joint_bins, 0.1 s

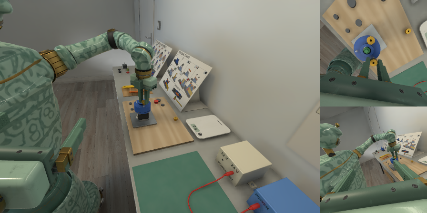R joints 60 60 -24 118 -52 77 -65, 394 -153 1156, -20 98 -8, 97 19 -13, 110. L joints 126 52 -108 109 -109 105 85, 489 252 970, 0 0 -100, 89 -45 0, 21. Torso joints 235. Camera 599 -321 1322, -5 83 -55, 100 9 5

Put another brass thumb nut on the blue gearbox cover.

128 128 128 128 128 128 128 255 127 128 128 128 128 127 128 22 128
